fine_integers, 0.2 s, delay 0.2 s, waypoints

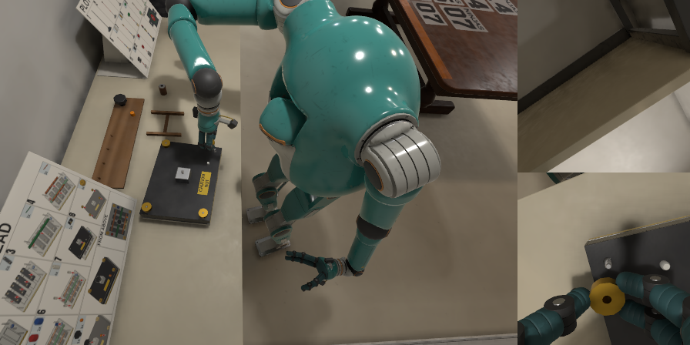R 300 -107 854, 0 -1 -100, 53 85 -1, 18, tips 0 -18 146, 12 17 147, -12 18 146. L 102 323 610, 97 -19 14, 7 81 58, 126, tips 0 75 145, 12 -74 147, -12 -74 147. Base. Camera 380 392 1544, -24 -44 -86, -95 30 12
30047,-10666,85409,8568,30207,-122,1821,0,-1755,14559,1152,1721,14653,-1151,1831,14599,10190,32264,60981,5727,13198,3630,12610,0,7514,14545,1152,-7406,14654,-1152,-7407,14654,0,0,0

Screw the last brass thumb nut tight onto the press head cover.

29470,-10074,84728,6141,30781,-130,253,0,-1291,14417,1151,1379,14558,-1152,1616,14526,10182,32284,60969,5784,13205,3603,12610,0,7515,14544,1152,-7407,14654,-1152,-7407,14654,25,36,3
